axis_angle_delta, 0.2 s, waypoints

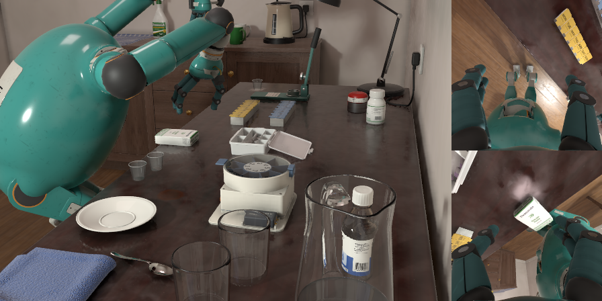R 243 -388 109, -15 33 -93, -99 -8 13, 93, tips 0 -56 146, 12 54 147, -12 54 147. L 438 -33 227, 0 0 -100, 0 -100 0, 126, tips 0 75 145, 12 -74 147, -12 -74 147. Camera -310 -1605 453, 44 84 -33, 88 -47 -3

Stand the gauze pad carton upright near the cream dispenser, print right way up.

right position: -0.5 0.6 -0.9; rotation: 0.25 -0.11 0.96 9.4; thumb: 0.0 0.0 -0.1; index: 0.0 0.1 -0.1; middle: 0.0 0.1 -0.1
left position: 0.0 0.0 0.0
